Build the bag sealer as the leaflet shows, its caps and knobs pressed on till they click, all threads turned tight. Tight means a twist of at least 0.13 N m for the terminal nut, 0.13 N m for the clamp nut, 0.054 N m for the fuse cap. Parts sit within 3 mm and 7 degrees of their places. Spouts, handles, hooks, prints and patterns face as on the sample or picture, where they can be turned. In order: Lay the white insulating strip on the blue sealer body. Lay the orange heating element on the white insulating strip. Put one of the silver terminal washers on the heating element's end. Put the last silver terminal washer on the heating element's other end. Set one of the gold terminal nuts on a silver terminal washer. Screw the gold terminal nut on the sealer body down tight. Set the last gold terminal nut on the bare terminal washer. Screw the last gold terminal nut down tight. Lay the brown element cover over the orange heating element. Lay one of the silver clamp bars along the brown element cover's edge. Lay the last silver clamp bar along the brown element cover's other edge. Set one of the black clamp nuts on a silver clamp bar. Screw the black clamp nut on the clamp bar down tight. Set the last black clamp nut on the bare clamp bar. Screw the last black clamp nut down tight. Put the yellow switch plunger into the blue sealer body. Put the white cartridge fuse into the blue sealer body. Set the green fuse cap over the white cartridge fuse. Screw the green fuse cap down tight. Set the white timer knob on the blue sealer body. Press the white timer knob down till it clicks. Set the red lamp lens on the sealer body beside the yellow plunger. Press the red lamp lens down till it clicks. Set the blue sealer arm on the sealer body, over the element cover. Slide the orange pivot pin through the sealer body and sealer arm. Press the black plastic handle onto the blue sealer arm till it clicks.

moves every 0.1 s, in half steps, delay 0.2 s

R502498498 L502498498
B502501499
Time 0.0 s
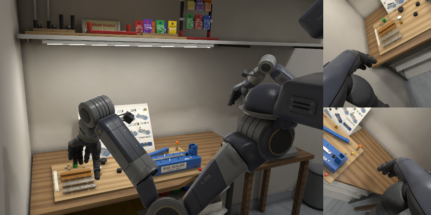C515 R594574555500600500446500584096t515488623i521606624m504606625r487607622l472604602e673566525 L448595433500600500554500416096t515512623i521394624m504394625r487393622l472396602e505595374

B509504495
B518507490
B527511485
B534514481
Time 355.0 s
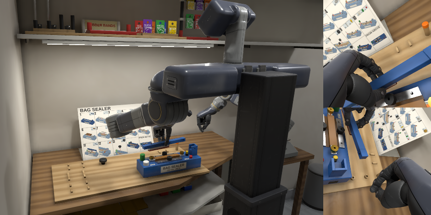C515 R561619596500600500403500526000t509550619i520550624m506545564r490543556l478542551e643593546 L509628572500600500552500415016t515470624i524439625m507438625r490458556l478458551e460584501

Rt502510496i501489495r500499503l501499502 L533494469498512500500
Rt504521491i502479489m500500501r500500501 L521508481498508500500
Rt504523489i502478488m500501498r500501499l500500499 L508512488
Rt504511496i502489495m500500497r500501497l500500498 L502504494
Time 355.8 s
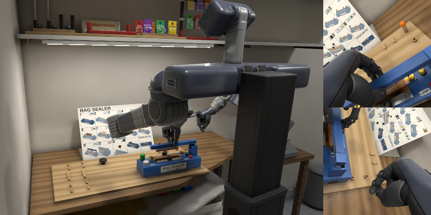C515 R561619596500600500403500526000t511553619i522545621m506545564r490542557l478540552e643593546 L518627563500600500542500409016t515470624i524439625m507438625r490458556l478458551e461585502

Rt502494502m500499503r500499503l501499502 L496506500502498500500
Rm500499503r500499503l501499503 L496506500
Ri501507503m500500503 L498502498500498500500
Rm500500502
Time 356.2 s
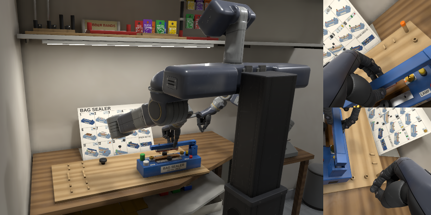C515 R561619596500600500403500526000t509550620i520549623m506544565r490542558l478540553e643593546 L518628564500600500543500410016t515470624i524439625m507438625r490458556l478458551e461585501

Rr500500501
Rt502509496i501489495
Rt504520491i502478489m500500499r500500499
Rt504522489i502478487m500500497r500500498l500501498 L500500496500498500500
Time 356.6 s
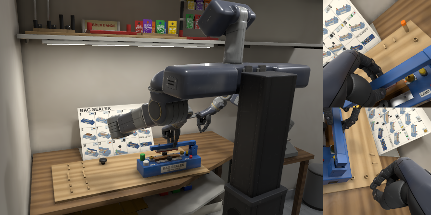C515 R561619596500600500403500526000t512545622i521555626m506544568r490542560l479540554e643593546 L518628564500600500543500410016t515470624i524439625m507438625r490458556l478458551e461585501

Rt504511496i503489495r500501497 L500502494
Rt505500501i503503502m500500497l500501498 L500506496
Rt504491504i501513507m500500497r499501497l500501498 L498506496
Rt501491503r499500499 L498504496500502500500
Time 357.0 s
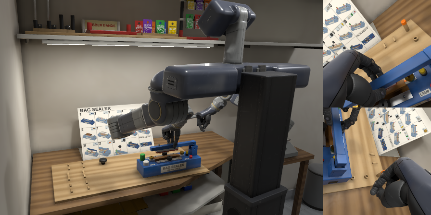C515 R561619596500600500403500526000t510554618i521542620m506545566r490542558l478541553e643593546 L518629563500600500544500410016t515470624i524439625m507438625r490458556l478458551e461586501

Ri498508503m500500501r500499501l501499501 L500504498
Rm500500503r500499503l501499502 L500504498
Rl501499503
Rt502510496i502490495m500499503r500500502
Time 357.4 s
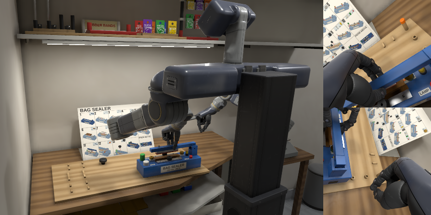C515 R561619596500600500403500526000t511546621i520554626m506544564r490542557l478541552e643593546 L518631563500600500543500410016t515470624i524439625m507438625r490458556l478458551e461586501

Rt503520491i503479489m500500501l500500501
Rt503522489i503478488m500500498r500500498l500501499
Rt504510495i503489495r500501497l500501498
Rt505499501i503504503m500500497 L498504498
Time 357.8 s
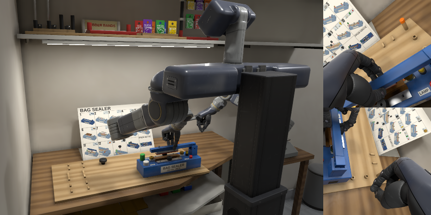C515 R561619596500600500403500526000t508551619i517548622m506544567r490542560l478541554e643593546 L518631563500600500543500410016t515470624i524439625m507438625r490458556l478458551e461587501

Rt503491504i501514507m500500497r500501497l500501498 L498512498
Rr500500499l500500499 L498514498
Rm500500501r500499501l501499501 L498514498
Ri500504501m500499503r500499503l501499502 L500510496
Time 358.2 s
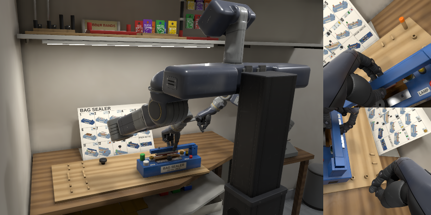C515 R561619596500600500403500526000t510551619i521549624m506545564r490543556l478542552e643593546 L518633564500600500543500410016t515470624i524439625m507438625r490458556l478458551e461587500

Rt502503499i501495498m500499504r500499503l501499503 L502506496
Rt503515494i502484493 L502504498
Rt504523489i503477488m500500499r500500499l500500499 L502500500t505473490i497516494r500499500e500496504
Rt503516493i498485492m500500497r500501497 L502498500e500494504
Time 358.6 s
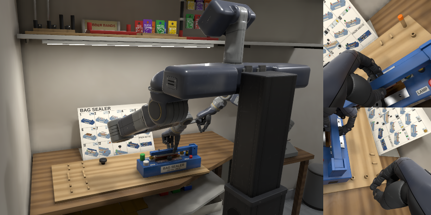C515 R561619596500600500403500526000t511547621i522553625m506544567r490542559l479541554e643593546 L518635564500600500543500410016t515470624i524439625m507438625r490458556l478458551e462589500

Rt502508496i500496498m500500497 Le500496502
Rt504500501i503503502m500500497r500501497l500501498
Rt503492504i501511504l500501498
Rt501489505i498514505m500500497r499501499 Lt505474491m499511495
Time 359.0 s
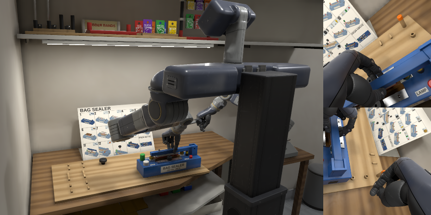C515 R561619596500600500403500525000t510556617i520541620m506545566r490542557l478541552e643593546 L519635564500600500543500410017t515470624i524439625m507438625r490457556l478458551e462588500

Rm501499500r499500501l501500501 L500498496t502487497i499507498m499505498
Rt501492503m500499502r500499503l501499502 Lt500501500i500499500m500499500
Ri501507503m500499503r500499504l501499503 Lt500501500i500498500m500498500
Rm500499503r500499503 L500498498t500502500i500497500m501497500
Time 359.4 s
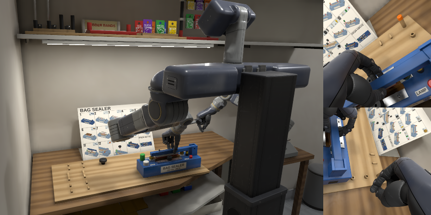C515 R561619596500600500403500526000t510552619i520548623m506545563r490543556l478542551e643593546 L519635564500600500543500410018t515471625i524439625m506438625r490457556l478458551e462588500

Rm500499503 Lt500503500i500496500m500496500
Rl500500501 Lt500505500i500493500m500494500r500501502l500501502
Rt502509496i502490495r500500501 Lr500501504l500501503
Rt503520491i501479489m500501499r500500499 Lt500502500l501502506
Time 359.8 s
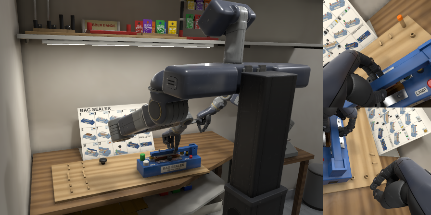C515 R561619596500600500403500526000t511546622i521555625m506544567r490542560l479541554e643593546 L519635564500600500543500410025t515474625i524435626m507434625r490457556l478458551e462588500

Rt504522489i502479488m500501498r500501498l500500498 Li500499500r500501506l500501504
Rt504513494i501487493m500500497l500501498
Rt505503499i504500501m500500497r500501497 Lr500501505l500500502
Rt503494503i502510506m500500497l500501498 Lr500501503
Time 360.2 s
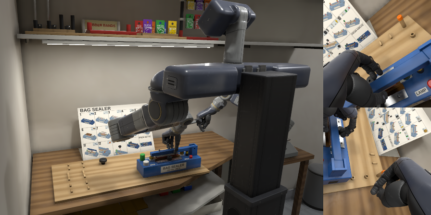C515 R561619596500600500403500526000t508554618i519542619m506545567r490542559l478541553e643593546 L519635564500600500543500410032t515477625i524430626m506430625r490459562l478460556e462588500

Rt503492503i502512506r500501498 Lr500500502
Rm500499500r500500501l501500500 Lr500500501l500500502
Ri500506502m500499502r500499502l501499502
Rm500499503r500499503
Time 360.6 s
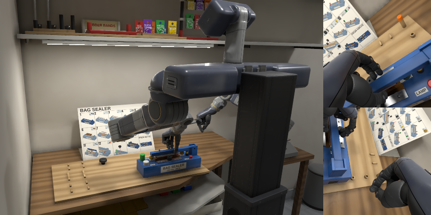C515 R561619596500600500403500526000t509549620i521551624m506545564r490543556l478542551e643593546 L519635564500600500543500410032t515477625i524430626m506430625r490460566l478460558e462588500

Rt503510497i502489496m500500503r500499503l501499502 Ll501501501
Rt504520491i502479489m500500501r500500501 L500492496
Rt504522490i502478488m500501498r500501499l500500499 L500484496
Rt504513494i501487493m500500497r500501497l500501498 L500472498
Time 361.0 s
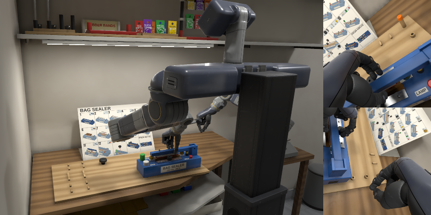C515 R561619596500600500403500526000t511549620i523550624m506544567r490542560l479541554e643593546 L519635564500600500543500410032t515477625i524430626m506430625r490460566l479461560e462588500

Rt505503499i503500501m500500497 L498458498
Rt504495502i502510505m500500497r500501498l500501498 L498450498
Rt503492503i502511505r499501498 L500452498e496476512
Ri501509504m500499500r499500500l500500501 L500466496e496480510
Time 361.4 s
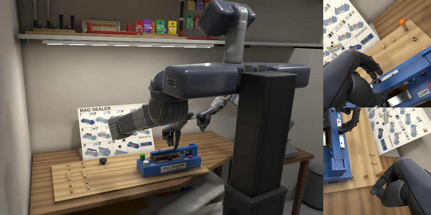C515 R561619596500600500403500526000t508553619i519544621m506545565r490543557l478541552e643593546 L519628564500600500543500410032t515477625i524430626m506430625r490460566l479461560e462586501

Rm500499502r500499502l501499502
Rm500499503r500499503l501499503 L500496498
Rt502504499i501496498m500499503r500499503l501499502
Rt503515494i503485493m500500502
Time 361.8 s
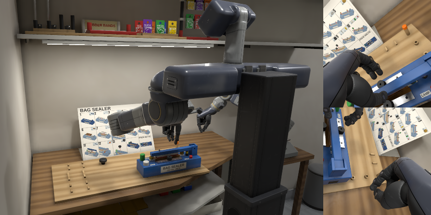C515 R561619596500600500403500526000t510546621i521553626m506544565r490542558l478541553e643593546 L519622564500600500543500410032t515477625i524430626m506430625r490460566l479461560e461583503

Rt504523489i504478488m500500499r500500499l500500499 B500500494
Rt503515493i498485493m500500497r500501497l500501498 B500500480
Rt502508496i501497499m500500497 B500500462
Rt503500501i503504502m501500497r500501497l500501498 B500500449
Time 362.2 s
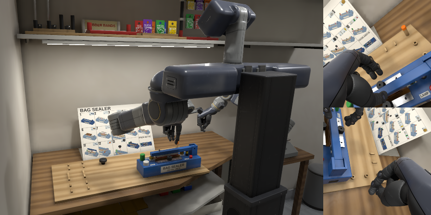C515 R562619596500600500404500527000t511557617i520540619m506545566r490542559l478541553e644593546 L520622564500600500542500409032t515477625i524430626m506430625r490460566l479461560e461583504

Rt502493504i502511504l500501498 B500500445
Rt500489505i499514505m500500497r500501498 B500500449
Rm500499500r500500501l501499501 B500500460
Ri500506502m500499502r500499503l501499503 B500500477
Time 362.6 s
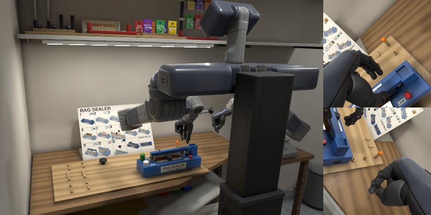C515 R584619594500600500409500541000t511553619i522546622m507546564r490543556l478542551e655593533 L537622570500600500527500404032t515477625i524430626m506430625r490460566l479461560e469583518

Ri500502501m500499504r500498504l501499503
R496498498t502503499i501496498r500499503l500499503
Rt502514494i502486494l500499501
Rt504523488i504478488m500500499r500500499l500500499
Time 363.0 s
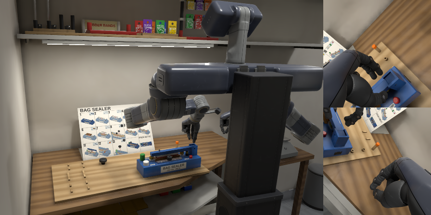C515 R591619592500600500412499547000t510546622i521554625m506544566r490542559l479541553e661593525 L543622571500600500522500402032t515477625i524430626m506430625r490460566l479461560e474583525

Rt503517492i499484492m500500497r500501497l501501498
Rt502510495i500492496m500500497l501501498
Rt503502501i504503502m500500497r500501497l500501498
Rt503494504i503511504m500500497l500501498
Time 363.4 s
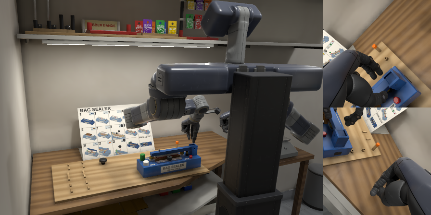C515 R591619592500600500412500547000t508555618i519540618m506546566r490542558l479541553e661593526 L543622571500600500522500402032t515477625i524430626m506430625r490460566l479461560e474583525

Rt503491505i503513505r499501498
Rm500498500r500500501l500500501
Rm500498502r500499503l501499502 Li500498500m500501500
Rt501497501m500498503l501499503 Lt500508501i498490502m499508496
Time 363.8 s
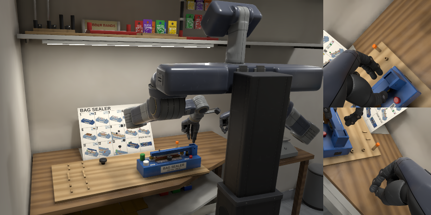C515 R591619592500600500412500547000t510550622i522550623m506546563r490543555l478542551e661593526 L543622571500600500522500402032t515477625i524430626m506430625r490460566l479461560e474583525

Rm500499503r500499503 Lt500520502i495477502m499519479
Ri499500500l500499502 Lt500530500i495470499m499525460
Rt501500500 Lt501527497i494476496m500516458
Rt502501500i498500500m500500501 Lm501506472
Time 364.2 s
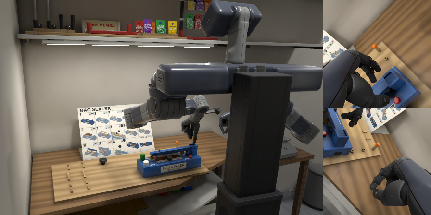C515 R591619592500600500412500547000t510546623i522554624m506544567r490542559l479541554e661593525 L543622571500600500522500402046t514490627i521413628m506445612r490460566l479461560e474583525

Ri498499500 Li497495498
Rt502501500 Lt500503499m500500496
Lm500500498
L498500502500502500500t499491501i499505501
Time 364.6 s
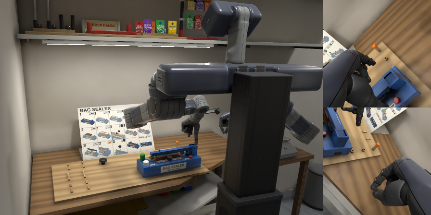C515 R591619592500600500412500547000t510546623i520554624m506544568r490541560l478540554e661593526 L543622571500600500522500402070t515511623i516396624m506456576r490460566l479461560e474583525

L491506522500508500500t500483501i500512501
L484512543500518500500i500512501
L480518565500526500500t500488500i500508499
L475524579502530498500t500486500i500508499e480490493
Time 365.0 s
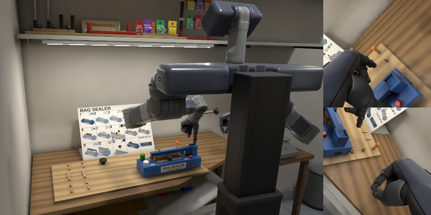C515 R591619592500600500412500547000t510546623i519554624m506544568r490541560l478540554e661593526 L542623575499600499517500402054t515500624i515406626m506456574r490460566l479461560e473582525

L473526587502534498500t500485500i500511499e486488497
L473526589502536500500t500487500i500512500e494490502
L473526589502536498500t500490500i500512500e506492508
L475526587502534498500t500493500i500512500e516492513
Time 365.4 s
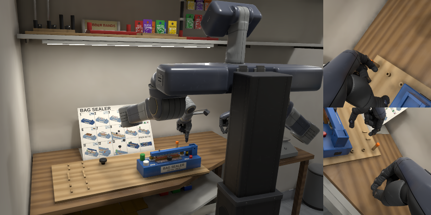C515 R591619592500600500412500547000t510546623i519554624m506544568r490541560l478540554e661593526 L537629593499600499493499400032t515484624i515418625m506456574r490460566l479461560e469581523

L475526581502532498500t500499500i500504500r500500499l500500499
L479524573502530500500t501489497i501513497m500500497r500500497l500500498
L482520561502524500500t500500499i500501500m500501500r499500500l500499500
L486518548502520498500t501490498i501510498m500500499r500500499l500500499
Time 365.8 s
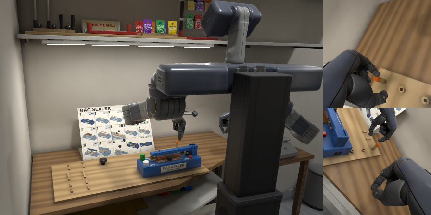C515 R591619592500600500412500547000t510546623i519554624m506544568r490541560l478540554e661593525 L532635612500600499468499405019t515476624i516429625m506456574r490460566l479461559e472579526

L491516532502514498500t499504502i499497502m500500502r500500502l500500501
L493514518502510500500t500494499i500506499m500499500r500500499l500500499
Lt499503501i499497501m500500501r500500501l500500501
Lt500503501i499497501
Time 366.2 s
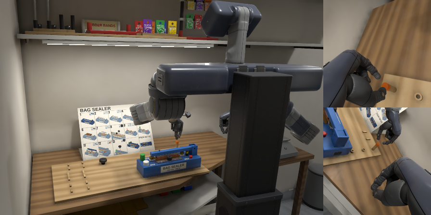C515 R591619592500600500412500547000t510546623i519554624m506544568r490541560l478540554e661593525 L529640622500600500456500410011t515471624i516434625m506457573r490460565l479461559e480579530

L500498498i499496501
hold
Rt503502500i500498499
hold
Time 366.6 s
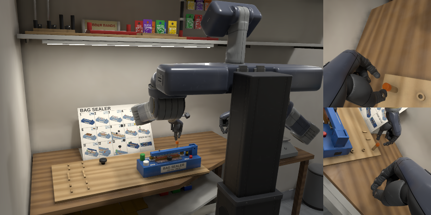C515 R591619592500600500412500547000t510546623i519554624m506544568r490541560l478540554e661593525 L529640623500600500454500411015t515474625i515432626m506457574r490460566l478461559e482580530

hold
Rt502502500 L498498494
hold
Ri500499500
L500498496
hold
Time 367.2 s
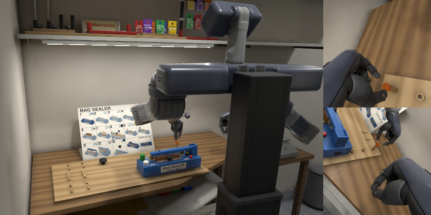C515 R591619592500600500412500547000t511546624i519554624m506544568r490541560l478540554e661593525 L529640623500600500454500411015t515474625i515432625m506457574r490460566l478461560e482580530

Ri500498499
L498506496
L496522496
L496528496
L498524496
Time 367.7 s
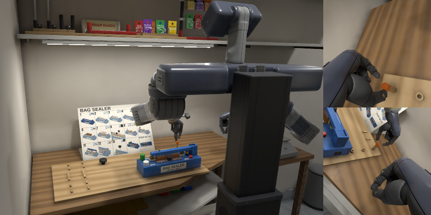C515 R591619592500600500412500547000t511546624i519554624m506544568r490541560l478540554e661593525 L529642622500600500454500411015t515474625i515432625m506457574r490460566l478461560e482580530

L498514496500500500500
L498504496
hold
hold
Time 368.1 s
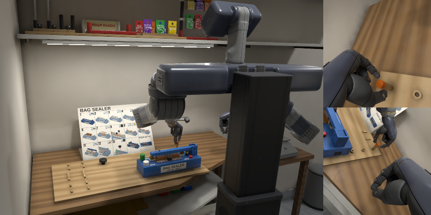C515 R591619592500600500412500547000t511546624i519554624m506544568r490541560l478540554e661593525 L529646622500600500454500411015t515474625i515432625m506457574r490460566l478461560e484582529

Lt500493500i500505500
hold
Lt500493500i500505500
Lt500494500i501506500
Lt500499500i501505500
Lt500497499i500502499
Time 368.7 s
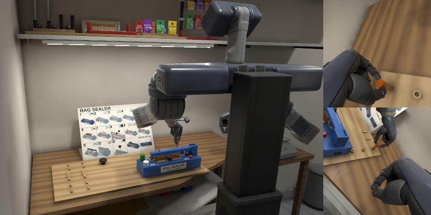C515 R591619592500600500412500547000t511546624i519554624m506544568r490541560l478540554e661593525 L528646622500600500454500411007t515468625i515437626m506457574r490460566l478461560e484582529

Lt501491497i501508497m500500499r500500499l501500499
Lt502483494i502513495m500500497r500500497l501500497
Lt502482493i503517494
L500496498m500500497r500500497l501500497
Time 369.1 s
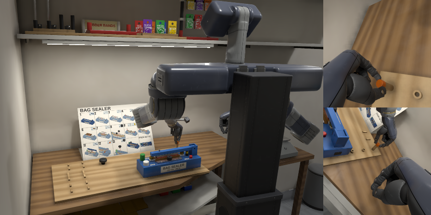C515 R591619592500600500412500547000t511546624i519554624m506544568r490541560l478540554e661593525 L528646622500600500454500411005t515467625i515439625m506457574r490460566l479461559e484582529

L500490498t501483494m500500497r500500497l501500497
L500470496m500500497e494484508
L500450496500502502500m500500497r500500497l500500498e488472508
L502438490500506508500m500500497r500500497l500500498
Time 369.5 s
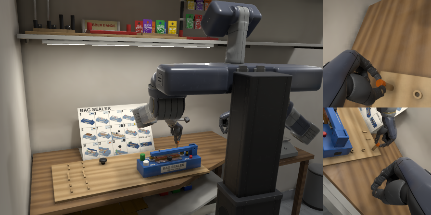C515 R591619592500600500412500547000t511546624i519554624m506544568r490541560l478540554e661593525 L529646622500600500454500411003t515466624i516439625m506456570r490460562l479461556e484582529

L507438480499512514500
L513454466499518522500t503483494m500500497r500499498l500499498
L520470457501520526500
L520478451503522528500
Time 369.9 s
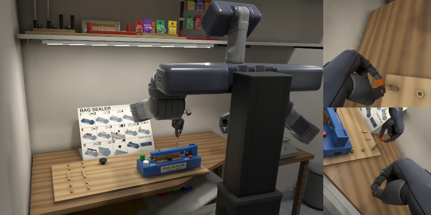C515 R591619592500600500412500547000t511546624i519554624m506544568r490541560l478540554e661593525 L529634621494600500450497413003t515466624i516439625m506456567r491460559l479461553e480576531

L520482449503522528500m500499498r499499499l500499499e494474506
L522486449505522528500e498470508
L522488449505522528500e502478506
L522490447507522528500r500499499l500499500e504480506
